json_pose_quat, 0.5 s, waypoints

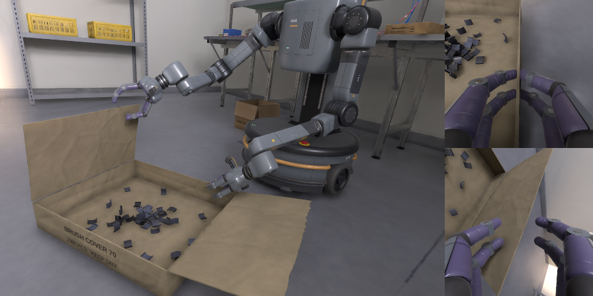R 846 -265 376, 80 -21 -56, 52 -21 82, 64, tips 22 -42 176, 22 41 176, -22 41 176, -22 -42 175. L 580 40 74, 35 -68 -65, -89 -45 0, 0, tips 22 7 175, 22 -11 175, -22 -11 175, -22 7 175. Camera 1143 795 611, -58 -74 -35, -80 59 7
{"right": {"position": [0.846, -0.265, 0.376], "rotation": [0.361, 0.720, 0.512, 0.298], "gripper": 0.064, "thumb": [0.022, -0.042, 0.176], "index": [0.022, 0.041, 0.176], "middle": [-0.022, 0.041, 0.176], "ring": [-0.022, -0.042, 0.175]}, "left": {"position": [0.580, 0.040, 0.074], "rotation": [0.220, 0.773, -0.474, 0.359], "gripper": 0.000, "thumb": [0.022, 0.007, 0.175], "index": [0.022, -0.011, 0.175], "middle": [-0.022, -0.011, 0.175], "ring": [-0.022, 0.007, 0.175]}}

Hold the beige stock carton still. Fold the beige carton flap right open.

{"right": {"position": [0.885, -0.378, 0.365], "rotation": [0.378, 0.697, 0.536, 0.291], "index": [0.022, 0.042, 0.176], "middle": [-0.022, 0.042, 0.176], "ring": [-0.022, -0.040, 0.176]}, "left": {"position": [0.581, 0.041, 0.075], "rotation": [0.219, 0.774, -0.474, 0.359], "thumb": [0.022, -0.018, 0.161], "index": [0.022, 0.025, 0.154], "middle": [-0.022, 0.025, 0.154], "ring": [-0.022, -0.027, 0.153]}}
